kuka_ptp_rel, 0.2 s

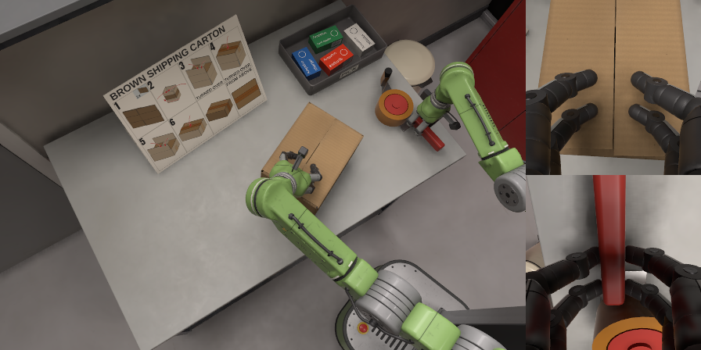R joints 25 3 29 69 45 -126 -56, 477 -381 888, 0 0 -100, 25 97 0, 16, tips 18 -16 145, 18 15 145, -18 16 145, -18 -16 145. L joints 0 23 41 40 80 -119 55, 641 37 1065, 8 -64 -77, -99 -12 0, 30, tips 18 23 146, 18 -23 147, -18 -23 147, -18 24 147. Torso joints 821. Base. Camera 489 394 2076, 20 -26 -94, -76 -65 2

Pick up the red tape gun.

R: PTP_REL {A1 -0.05, A2 -0.05, A3 0.54, A4 -0.05, A5 0.48, A6 -0.79, A7 0.78}
R: GRIP(0.7)
L: GRIP(29.9)
